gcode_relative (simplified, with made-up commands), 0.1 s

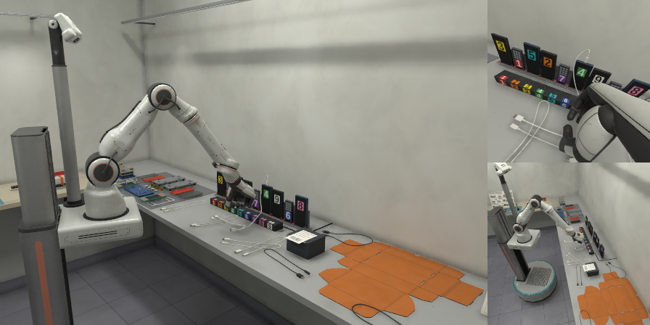R 645 153 870, -18 29 -94, 95 30 -9, 2, tips 24 49 154, 26 84 157, 9 62 105, -14 57 94, -30 55 84. Base. Camera 61 -1541 1538, 34 91 -24, 94 -35 -1

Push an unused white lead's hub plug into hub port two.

G91 G1 X0.0 Y0.0 Z0.0 A0.0 B0.0 C0.0 S1.7
M100 (base) -9.4 23.5 0.0
